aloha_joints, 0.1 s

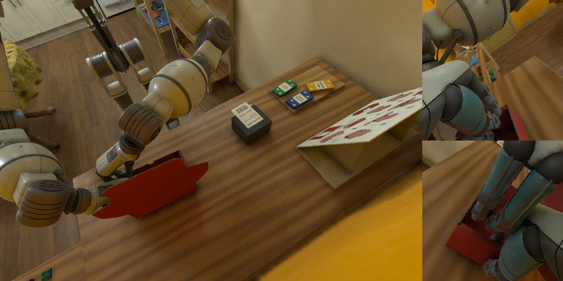R joints 36 31 -28 89 67 -84 -60, 632 -185 55, -1 -7 -100, 10 99 -7, 9, tips 20 42 153, 30 71 154, 5 71 155. L joints 53 20 -61 93 74 -62 -38, 577 -156 120, 1 -14 -99, 3 99 -14, 0, tips 21 -50 153, 30 -65 155, 6 -64 154. Torso joints 560. Base. Camera 952 35 688, -49 18 -85, 50 86 -11
[0.924, 0.356, -1.060, 1.630, 1.285, -1.076, -0.667, 0.00, 0.021, -0.050, 0.153, 0.030, -0.065, 0.155, 0.006, -0.064, 0.154, 0.631, 0.537, -0.491, 1.554, 1.172, -1.460, -1.041, 0.08, 0.020, 0.042, 0.153, 0.030, 0.071, 0.154, 0.005, 0.071, 0.155, 0.560, 0.000, 0.000, 0.000]

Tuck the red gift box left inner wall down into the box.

[0.932, 0.415, -1.028, 1.684, 1.329, -1.112, -0.665, 0.12, 0.021, -0.037, 0.153, 0.030, -0.080, 0.157, 0.006, -0.078, 0.155, 0.631, 0.552, -0.459, 1.593, 1.221, -1.481, -1.026, 0.11, 0.020, 0.039, 0.153, 0.030, 0.074, 0.154, 0.005, 0.074, 0.155, 0.561, 0.000, 0.000, 0.000]
